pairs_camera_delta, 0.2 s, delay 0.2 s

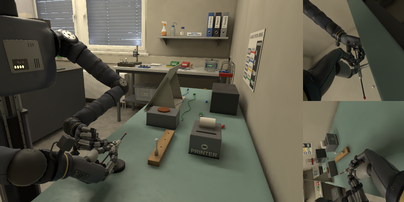R -123 153 565, 29 -27 92, 66 75 1, 4, tips 14 36 124, 24 54 125, 6 57 124, -10 43 56, -22 42 51. L -147 141 605, 98 8 -20, 21 -8 97, 7, tips 15 -35 125, 24 -57 126, 6 -57 126, -10 -40 64, -21 -39 58. Camera 1244, 2 -96 -29

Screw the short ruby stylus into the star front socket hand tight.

R: position x=+0 y=+3 z=+0 rotation rx=-0.1 ry=+0.0 rz=+0.1 grip=-4 thumb thumb_x=+0 thumb_y=+14 thumb_z=-5 index index_x=-2 index_y=-6 index_z=-2 middle middle_x=+0 middle_y=-4 middle_z=-2 ring ring_x=+0 ring_y=+0 ring_z=+0 little little_x=+0 little_y=+0 little_z=+0 | L: position x=+0 y=+0 z=+0 rotation rx=+6.0 ry=+0.5 rz=-1.6 grip=-7 thumb thumb_x=+1 thumb_y=-12 thumb_z=-4 index index_x=-1 index_y=+8 index_z=-3 middle middle_x=-1 middle_y=+5 middle_z=-3 ring ring_x=+0 ring_y=+0 ring_z=+0 little little_x=+0 little_y=+0 little_z=+0
